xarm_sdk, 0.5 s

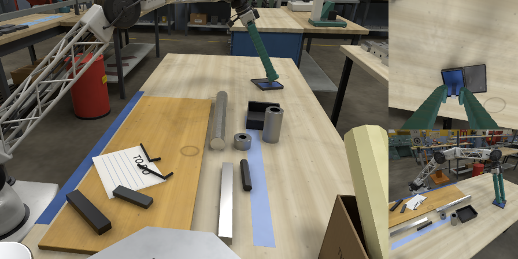R 1053 695 939, 48 4 -87, -8 100 0, 34. Camera 848 -707 1379, -10 87 -48, 99 12 1
arm.set_servo_cartesian([1052.6, 694.9, 939.0, 179.9, 29.1, -175.3])
arm.set_gripper_position(151)

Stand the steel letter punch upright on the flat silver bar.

arm.set_servo_cartesian([1052.9, 695.3, 938.4, 179.9, 28.9, -175.1])
arm.set_gripper_position(0)
